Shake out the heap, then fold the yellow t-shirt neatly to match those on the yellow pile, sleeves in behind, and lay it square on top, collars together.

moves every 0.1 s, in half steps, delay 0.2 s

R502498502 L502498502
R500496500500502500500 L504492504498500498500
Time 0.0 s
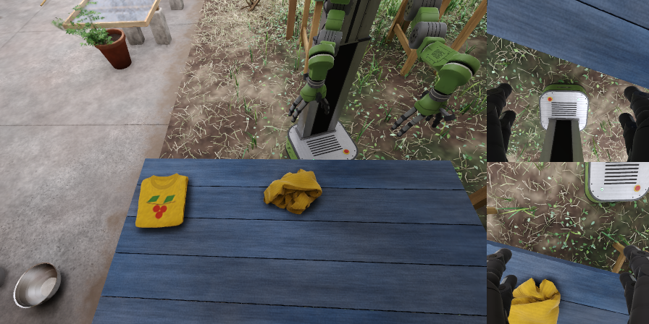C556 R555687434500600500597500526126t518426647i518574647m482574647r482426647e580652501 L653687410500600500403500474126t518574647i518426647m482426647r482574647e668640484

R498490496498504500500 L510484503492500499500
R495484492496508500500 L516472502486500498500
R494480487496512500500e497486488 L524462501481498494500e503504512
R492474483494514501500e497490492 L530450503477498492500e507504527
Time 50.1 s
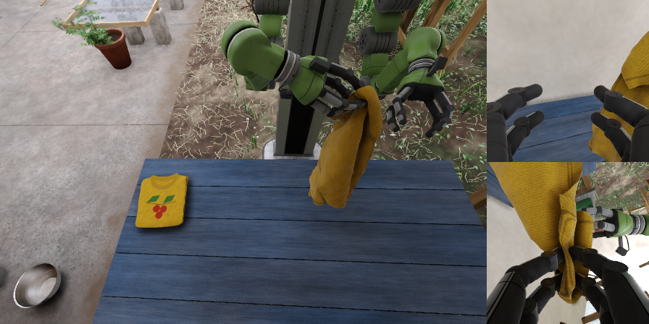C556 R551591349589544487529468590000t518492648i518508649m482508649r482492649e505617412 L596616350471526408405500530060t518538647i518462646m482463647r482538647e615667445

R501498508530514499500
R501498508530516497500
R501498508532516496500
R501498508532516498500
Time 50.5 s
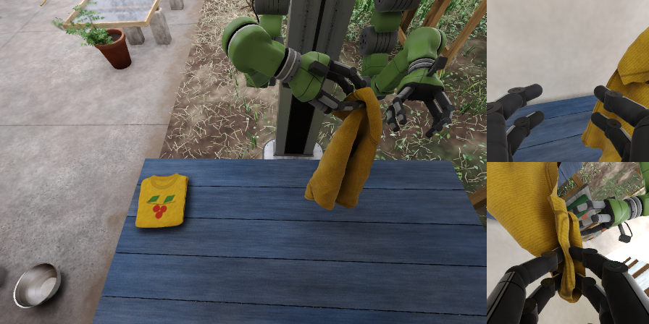C556 R551592350588546487538447576000t518492648i518508649m482508649r482492649e505616414 L596616350471526408405500530060t518538647i518462646m482463647r482538647e615667445

R501498508530516499500
R501498508530516499500
R501498508530516497500
R501498508530516497500
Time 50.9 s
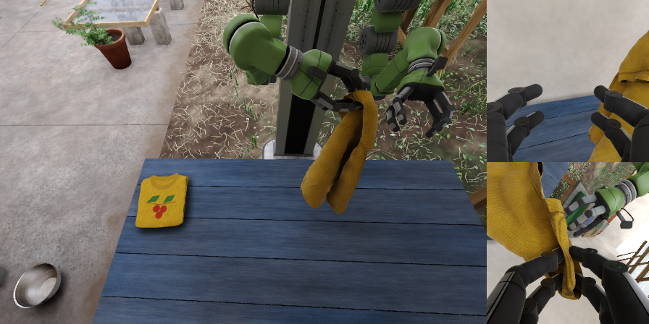C556 R551591351587547488545431556000t518492648i518508649m482508649r482492649e506614415 L596616350471526408405500530060t518538647i518462646m482463647r482538647e615667445

R499498508532518498500
R499498508532518498500
R501498508530516499500
R501498508530516499500
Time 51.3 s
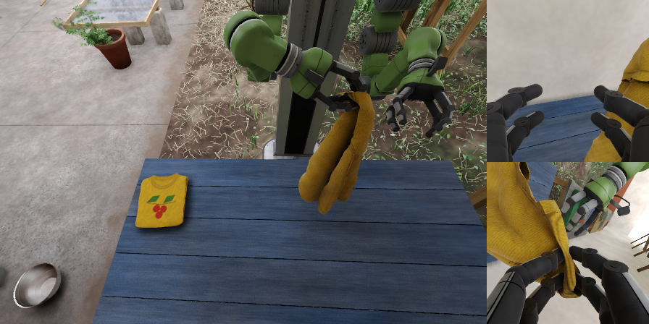C556 R551591352587548488549419531000t517492648i518508649m482508649r482492649e506612417 L596616350471526408405500530060t518538647i518462646m482463647r482538647e615667445

R501498508530518497500
R501498508530518497500
R501498508530516499500
R501498508530516499500
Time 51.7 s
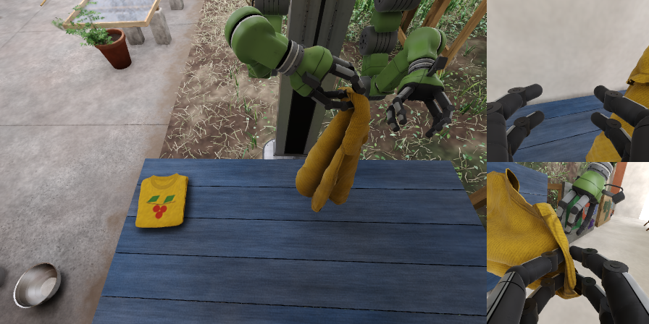C556 R551591353586549488550414505000t517493648i518508649m482508649r482492649e507610419 L596616350471526408405500530060t518538647i518462646m482463647r482538647e615667445

R501498508530518497500
R501500508530518497500
R499498508530518499500
R499496508530518499500
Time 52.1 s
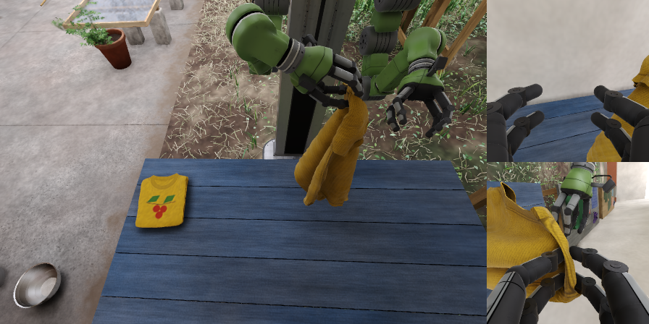C556 R551591354586550488547415478000t517493648i518508649m482508649r482492649e507608421 L596616350471526408405500530060t518538647i518462646m482463647r482538647e615667445

R501498508530518499500
R501498508530518497500
R501498508530518497500
R501500508530518499500e502498502
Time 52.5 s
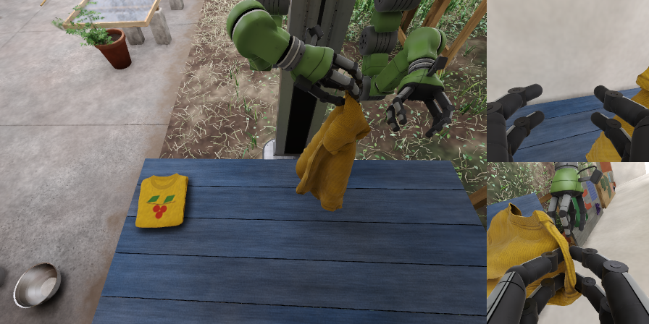C556 R551591355584552488542422453000t517493648i518508649m482508649r482492649e508606423 L596616350471526408405500530060t518538647i518462646m482463647r482538647e615667445

R501498508530518499500e502502498
R501498508530518499500e500500500
R501498508528518499500e500500500
R501498508528520497500e500502500
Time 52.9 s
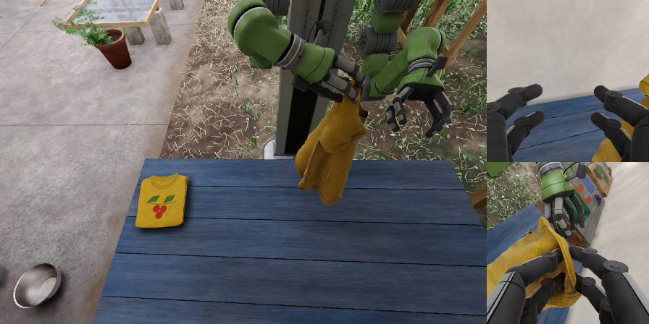C556 R551591356584553488532435431000t517493648i518508649m482508649r482492649e508605424 L596616350471526408405500530060t518538647i518462646m482463647r482538647e615668445

R501498508530520497500e500506496 Le500500498
R501498508530518499500e500502496
R501498508528518499500e500502496
R501498508528520497500e500504498 Le500502498
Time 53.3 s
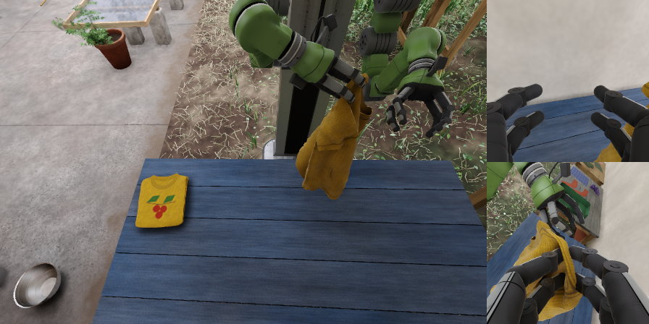C556 R551591357583554488519452414000t517493648i518508649m482508649r482492649e508606424 L596616350471526408405500530060t518538647i518462646m482463647r482538647e615668445

R501498508530520497500
R499496508530520499500e500498500 Le500498500
R499498510530520499500e500500498
R501498508528518499500e500502498
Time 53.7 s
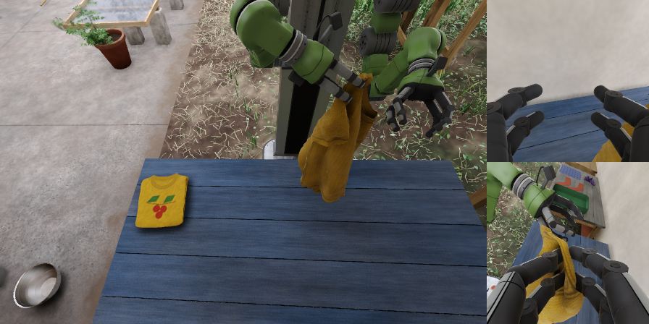C556 R551591358582556488505472404000t517493648i518508649m482508649r482492649e508606424 L596616350471526408405500530060t518538647i518462646m482463647r482538647e615668445

R501498508526516497500e502502496 Le500500500
R501498506522516498500
R500500504516512500500
R501498506512508499500
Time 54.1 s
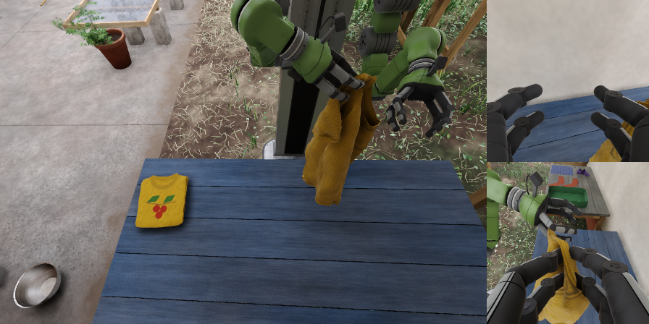C556 R551591360582557489491493401000t517493648i518508649m482508649r482492649e509606424 L596616350471526408405500530060t518538647i518462646m482463647r482538647e615667445

R501498506506504499500
hold
hold
R498498502
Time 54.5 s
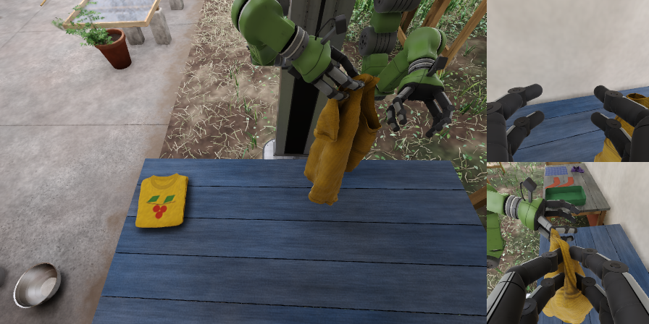C556 R551591360581557489486500401000t517493648i518508649m482508649r482492649e509606425 L596616350471526408405500530060t518538647i518462646m482463647r482538647e615668445

hold
hold
hold
hold
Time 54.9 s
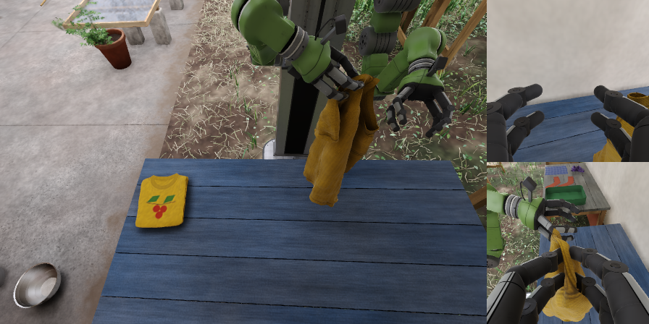C556 R551591360581557489486500401000t517493648i518508649m482508649r482492649e509606425 L596616350471526408405500530060t518538647i518462646m482463647r482538647e615668445

hold
hold
hold
hold
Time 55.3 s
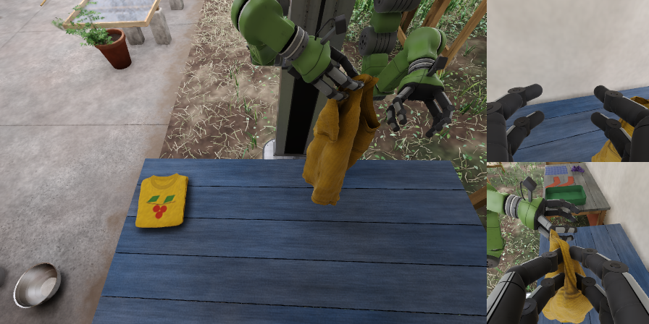C556 R551591360581557489486500401000t517493648i518508649m482508649r482492649e509606425 L596616350471526408405500530060t518538647i518462646m482463647r482538647e615668445

hold
hold
hold
hold
hold
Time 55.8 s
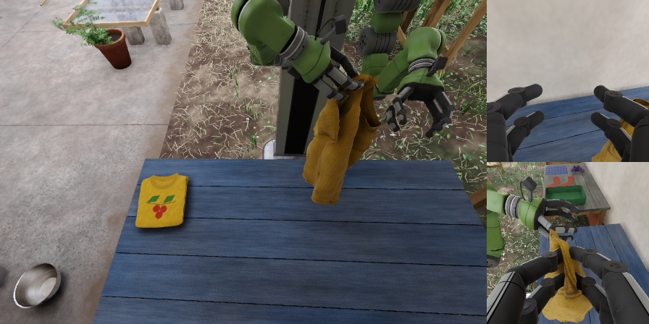C556 R551591360581557489486500401000t517493648i518508649m482508649r482492649e509606425 L596616350471526408405500530060t518538647i518462646m482463647r482538647e615668445

hold
hold
hold
hold
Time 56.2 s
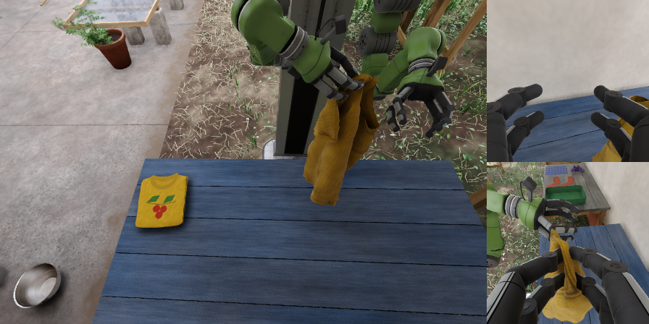C556 R551591360581557489486500401000t517493648i518508649m482508649r482492649e509606425 L596616350471526408405500530060t518538647i518462646m482463647r482538647e615668445

hold
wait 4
L504498500500498500500
L511496495498494500500
L519494488496490500500
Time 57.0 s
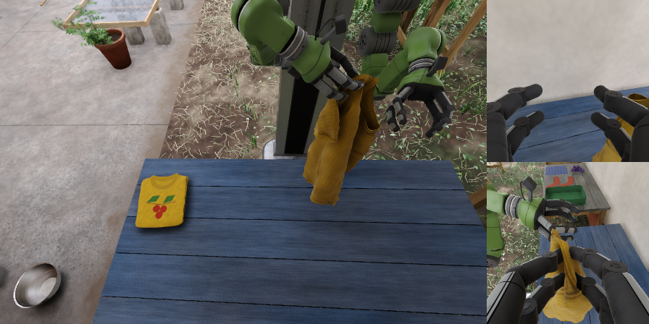C556 R551591360581557489486500401000t517493648i518508649m482508649r482492649e509606425 L596616350471526408404500530059t518538647i518462646m482463647r482538647e615667445

L526490483494486499500
L534488478492482499500e498496502
L541484473488478499500e498496504
L551480472486474498500e498498500
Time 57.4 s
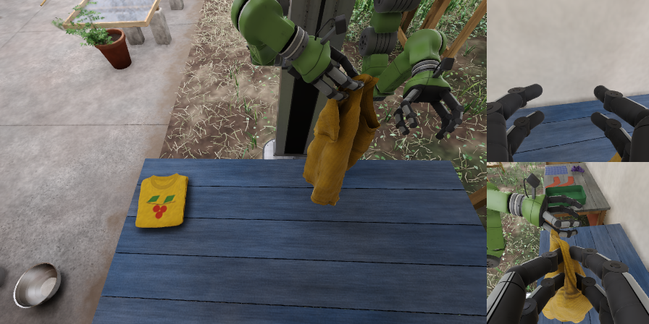C556 R551591360581558489486500401000t517493648i518508649m482508649r482492649e509605425 L602615346481522404402501520059t518538647i518462646m482463647r482538647e615667444

L555478472484470498500e498500496
L559472471481468496500e498498496
L561466473477468492500
L562458477475468491500
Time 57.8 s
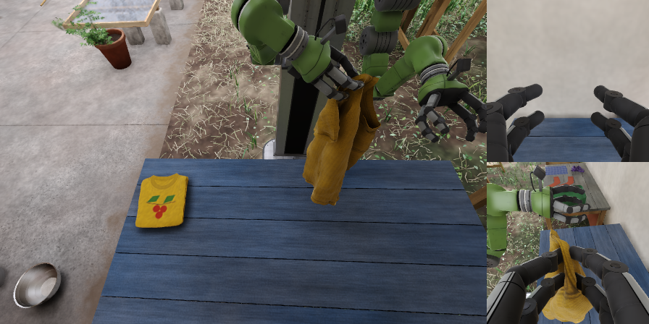C556 R551591360581558489486500401000t517493648i518508649m482508649r482492649e509605425 L615609338502511401400504498059t518538647i518462646m482463647r482538647e614666444

L556452482470470487500
L549448487468470483500
L537442492466474480500
L522436496463478474500
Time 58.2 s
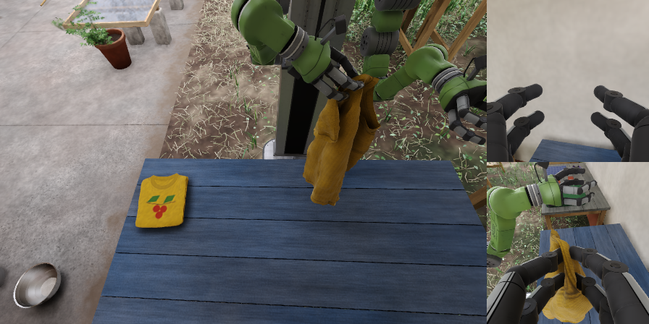C556 R551591360581558489486500401000t517493648i518508649m482508649r482492649e509605425 L628599333525489404404511474059t518538647i518462646m482463647r482538647e614667441

L504436498464484468500
L482438498464490464500
L459444496466500462500
L441454492470510461500
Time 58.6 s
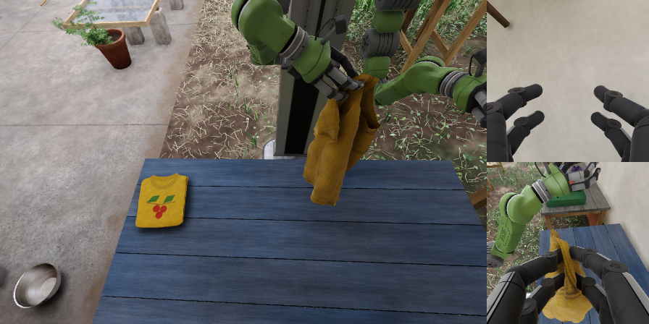C556 R551591360581558489486500401000t517493648i518508649m482508649r482492649e509605425 L629585332530458414412522458059t518538647i518462646m482463647r482538647e613667439

L432468487472522467500
L432484483477534474500
L442496482482544482500
L452506487487552489500e515418530
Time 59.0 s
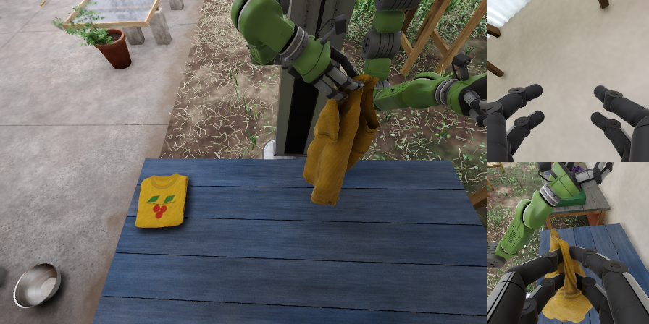C556 R551591360581557489486500401000t517493648i518508649m482508649r482492649e509605425 L614577329504437423413536466059t518538647i518462646m482463647r482538647e614666437

L443514492491566491500
L439528495501576488500
L460536502505566491500
L473540511507560493500
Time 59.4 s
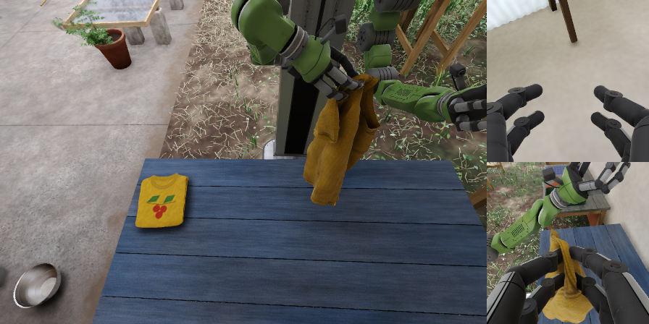C556 R551591360581557489486500401000t517493648i518508649m482508649r482492649e509605425 L603580327471433432408540500059t518538647i518462646m482463647r482538647e617653440

L478544519511558493500
L485546526515556492500
L490550533519554490500
L494554539521550488500
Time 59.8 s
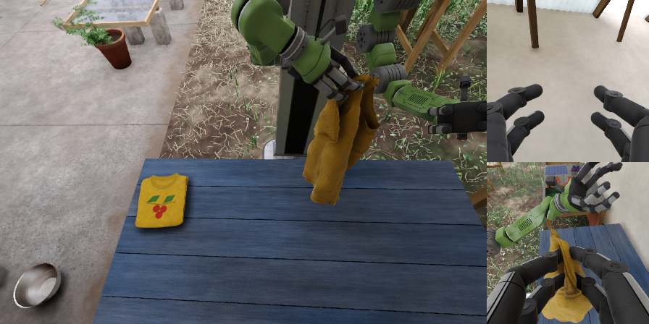C556 R551591360581557489486500401000t517493648i518508649m482508649r482492649e509605425 L597590331441440446420542542059t518538647i518462646m482463647r482538647e621651437

L501558542523546487500
L505560544523544487500
L509562545525540487500
L513562545525536485500
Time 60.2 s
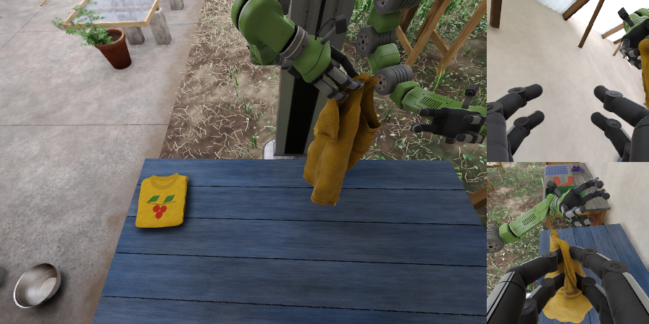C556 R551591360581557489486500401000t517493648i518508649m482508649r482492649e509605425 L596604340419455462444538573059t518538647i518462646m482463647r482538647e625651436

L517560546524532483500
R500498504 L519558546524528483500
L519556544524526483500
L521554542522522483500
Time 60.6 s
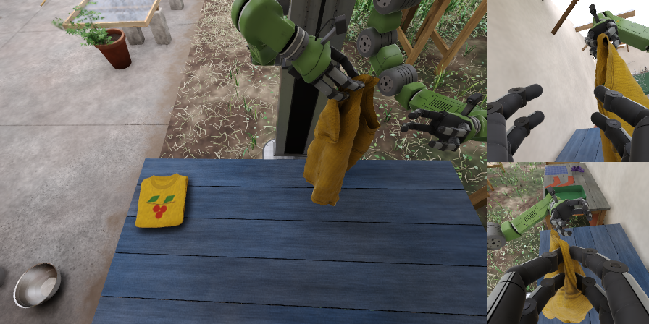C556 R551591360581558489486500401000t517493648i518508649m482508649r482492649e509605425 L599619349407472475467527591059t518538647i518462646m482463647r482538647e629651436

L522552538520518484500
L520548534519516486500
L520544532517512486500
L517540528517510486500
